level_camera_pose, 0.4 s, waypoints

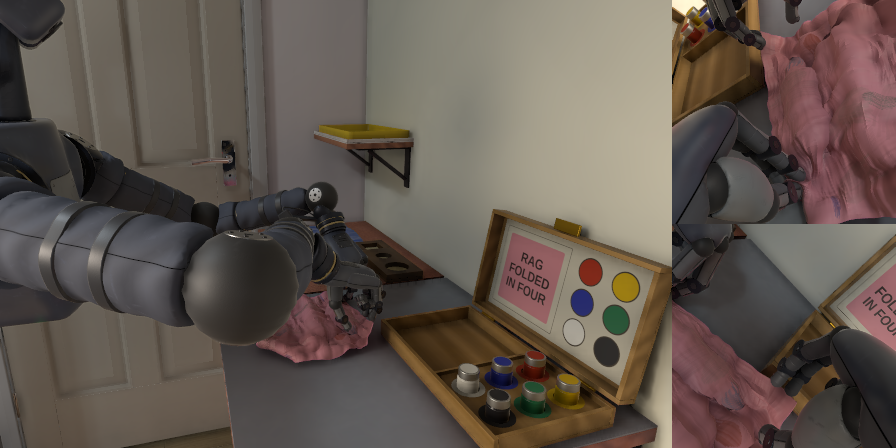R 39 380 760, 16 98 11, 81 -19 55, 33, tips 15 23 124, 24 71 125, 6 71 125, -10 41 65, -22 39 59. L 10 415 930, 0 100 0, -53 0 85, 0, tips 14 -40 125, 24 -50 126, 6 -51 125, -10 -43 56, -22 -42 51. Base. Camera 1216, 0 26 96, 100 0 0
R510595440516598511581481555033t500500500i500500500m500500500r500500500l500500500 L502604482500600500447500585000t500500500i500500500m500500500r500500500l500500500 B500500500

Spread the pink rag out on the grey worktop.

R490593435507600505566492574037t500497500i500502500m500503500r500499500 L502603483500600500448500586001t503479492i497510496m499508496
